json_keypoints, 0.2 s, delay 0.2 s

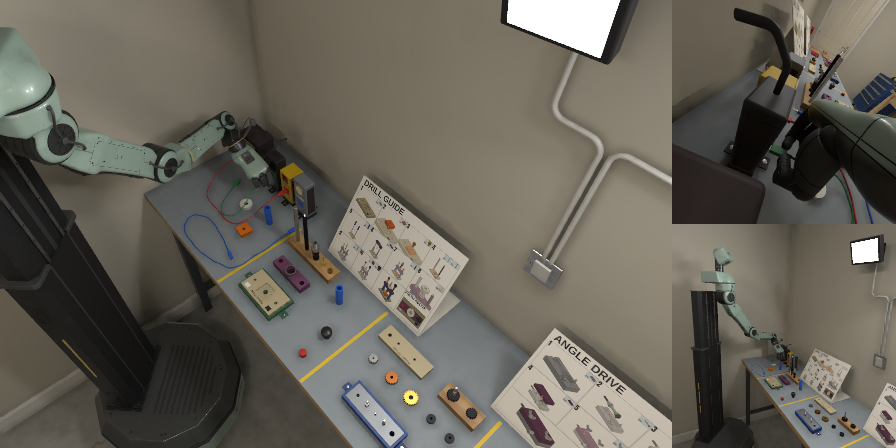R 411 490 56, 17 9 -98, 65 -76 4, 2, tips 22 41 128, 24 68 131, 8 55 75, -14 52 67. Base. Camera 741 -776 1379, -4 63 -77, 100 6 0
{"arm": {"points": [390.5, 479.0, 173.8, 404.1, 498.0, 55.6, 418.2, 481.4, 56.5], "thumb": [21.6, 40.5, 128.2], "index": [24.4, 68.2, 131.1], "middle": [7.9, 54.5, 75.2], "ring": [-13.6, 51.6, 67.3]}, "base": [0.0, 0.0, 0.000]}

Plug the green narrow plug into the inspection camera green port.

{"arm": {"points": [391.8, 480.1, 172.9, 405.7, 498.5, 54.7, 418.7, 483.2, 55.6], "thumb": [26.8, 59.1, 118.0], "index": [29.0, 48.9, 117.9], "middle": [7.9, 54.5, 74.6], "ring": [-13.6, 51.6, 67.4]}}
